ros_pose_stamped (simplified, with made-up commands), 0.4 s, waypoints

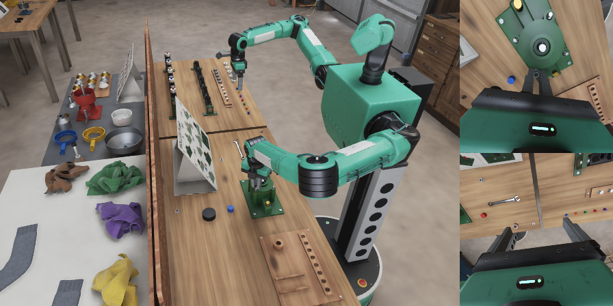R 437 -504 294, 0 0 -100, 0 -100 0, 110. L 487 56 119, -8 -7 -99, -74 67 1, 12. Base. Camera 818 1016 1083, -17 -76 -62, -98 22 1
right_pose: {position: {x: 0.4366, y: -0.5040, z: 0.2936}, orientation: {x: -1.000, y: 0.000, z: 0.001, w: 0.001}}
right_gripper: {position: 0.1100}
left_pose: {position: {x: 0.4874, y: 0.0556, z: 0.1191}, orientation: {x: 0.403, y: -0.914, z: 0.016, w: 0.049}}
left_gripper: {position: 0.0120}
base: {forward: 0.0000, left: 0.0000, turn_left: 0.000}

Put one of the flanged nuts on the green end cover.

right_pose: {position: {x: 0.4362, y: -0.5038, z: 0.2938}, orientation: {x: -1.000, y: 0.000, z: 0.000, w: 0.000}}
left_pose: {position: {x: 0.4881, y: 0.0554, z: 0.1172}, orientation: {x: 0.402, y: -0.914, z: 0.016, w: 0.049}}
left_gripper: {position: 0.0002}
